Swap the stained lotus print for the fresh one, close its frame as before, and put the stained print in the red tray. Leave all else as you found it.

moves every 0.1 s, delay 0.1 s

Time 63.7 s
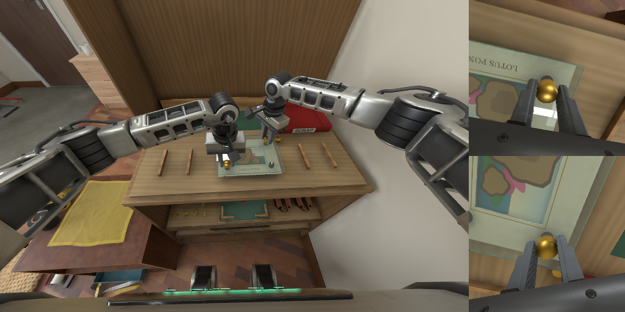C551 R529607357500600500437500578025e576542304 L492607328500600500401500483025e426556299

R500500500500439500500 L500500500500439500500
R500500500500439500500 L500500500500439500500
R500500500500439500500e500495501 L500500500500439500500
R500500500500443500500 L500500500500444500500
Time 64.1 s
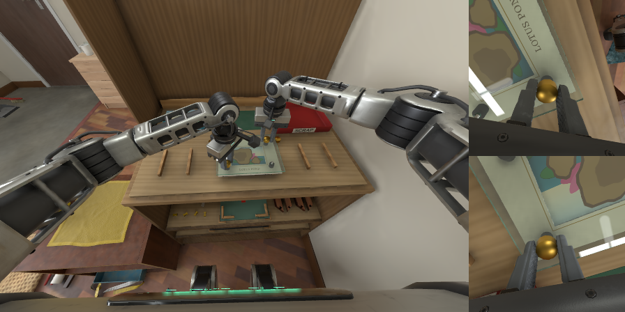C551 R529607357500600500400500499025e576542304 L492607328500600500452500412025e427562297

R500500500500464500500 L500500500500464500500
R500500500500487500500
hold
hold
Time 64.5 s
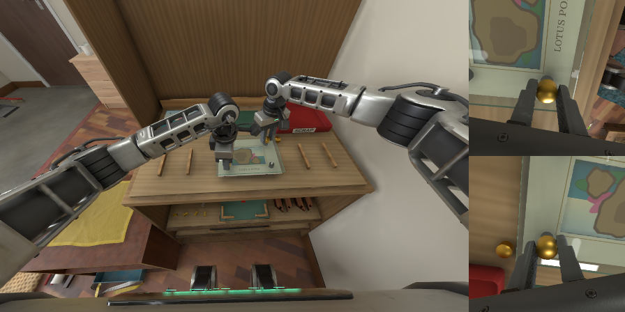C551 R529607357500600500409500458025e576541304 L492607328500600500493500400025e429565295

R500500500500509500511 L500500500500509500511
R500500500500521500500 L500500500500521500500
R500500500500538500500 L500500500500538500500
R500500500500553500500 L500500500500553500500
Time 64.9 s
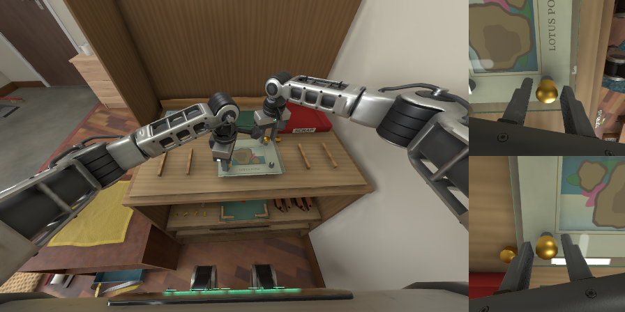C551 R529607357500600500403500478036e576541304 L492607328500600500472500404036e428564296

R500500500500559500500e500500500 L500500500500560500500
R500500500500561500500 L500500500500561500500
R500500500500561500500 L500500500500560500500
R500500500500561500500 L500500500500560500500
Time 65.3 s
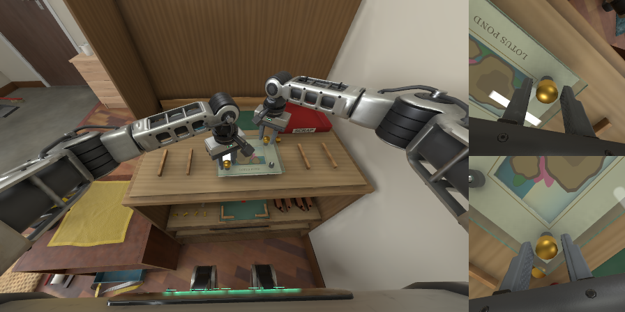C551 R529607357500600500420500560036e576542304 L492607328500600500409500459036e427559298

R500500500500561500500e499500501 L500500500500561500500
R500500500500561500500 L500500500500561500500
R500499500500561500500 L500500500500561500500
R500500500499561500500 L500499500500561500500
